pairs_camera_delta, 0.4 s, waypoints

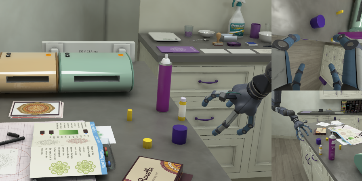R 270 82 1390, -46 53 71, 43 -57 70, 123, tips 0 -70 147, 69 0 147, 0 69 147, -69 0 147. Base. Camera 619, 5 -94 -33

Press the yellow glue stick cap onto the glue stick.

position x=-16 y=-10 z=-9 rotation rx=-10.2 ry=-1.0 rz=-10.2 grip=-26 thumb thumb_x=+0 thumb_y=+11 thumb_z=+0 index index_x=-18 index_y=+0 index_z=+0 middle middle_x=+0 middle_y=-18 middle_z=+0 ring ring_x=+18 ring_y=+0 ring_z=+0
